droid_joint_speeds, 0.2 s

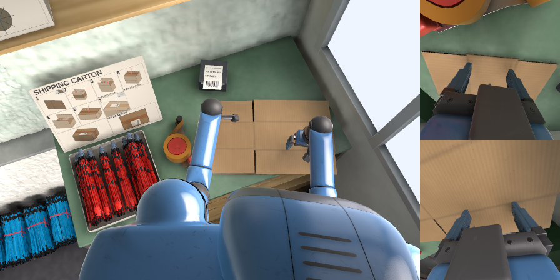R joints -12 23 70 4 -91 2, 566 -96 45, 1 8 -100, 18 -98 -8, 94. L joints 6 15 80 0 -96 94, 529 260 39, 0 0 -100, 98 18 0, 80. Torso joints 723. Base. Camera -25 109 1416, 35 10 -93, 28 -96 0

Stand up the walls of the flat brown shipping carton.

[0.50, 0.39, -0.63, 0.17, 0.12, -0.66, 0.00, 0.23, -0.03, 0.05, 0.01, -0.02, -0.07, 0.15, 0.000, 0.000, 0.000, 0.00]
